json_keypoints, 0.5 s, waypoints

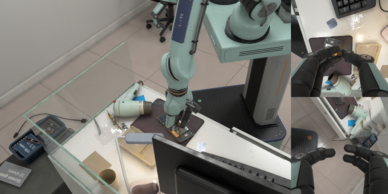R 378 79 225, 30 29 -91, 94 3 33, 20, tips 0 -22 158, 15 20 160, -15 20 160. L 401 510 101, 2 -4 -100, 69 72 -2, 0, tips 0 12 177, 15 -7 173, -15 -4 174. Camera 476 1134 886, 3 -71 -71, -99 7 -11
{"right": {"points": [341.9, 43.6, 333.6, 359.6, 78.0, 218.2, 397.4, 79.3, 231.4], "thumb": [0.0, -22.2, 158.3], "index": [15.2, 20.5, 160.1], "middle": [-15.2, 20.3, 160.0]}, "left": {"points": [398.1, 515.1, 221.3, 407.9, 516.9, 101.3, 394.1, 502.4, 101.6], "thumb": [0.0, 12.1, 177.0], "index": [15.2, -7.3, 172.6], "middle": [-15.2, -4.4, 173.7]}}

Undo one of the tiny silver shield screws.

{"right": {"points": [341.9, 43.8, 333.6, 359.5, 78.3, 218.3, 397.5, 79.7, 231.5], "thumb": [0.0, -22.1, 158.3], "index": [15.2, 20.6, 159.4], "middle": [-15.2, 20.1, 160.0]}, "left": {"points": [397.0, 515.0, 226.0, 405.8, 519.8, 106.0, 397.3, 501.7, 106.4], "thumb": [0.0, -1.9, 171.1], "index": [15.2, 9.1, 164.2], "middle": [-15.2, -4.2, 174.5]}}
